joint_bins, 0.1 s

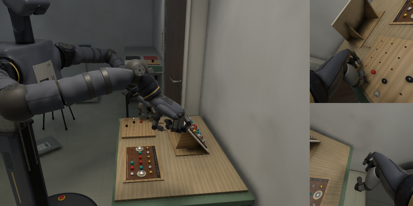R joints 92 37 -82 75 -114 70 -140, 701 -220 254, 0 0 -100, 100 0 0, 28, tips 16 17 107, 16 77 108, 6 43 74, -10 40 66, -21 39 59. L joints 64 68 -88 117 40 -50 56, 502 274 47, 0 0 -100, -99 16 0, 11, tips 17 -28 106, 18 -65 107, 6 -43 74, -10 -40 66, -22 -39 59. Torso joints 737. Base. Camera 782 -857 625, -19 90 -39, 98 21 1

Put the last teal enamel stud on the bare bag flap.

128 128 128 128 128 128 128 75 128 128 128 128 128 128 128 128 128 128 128 128 128 128 128 127 131 128 126 130 132 124 28 128 128 128 128 128 128 128 128 128 128 128 128 128 128 128 128 128 128 128
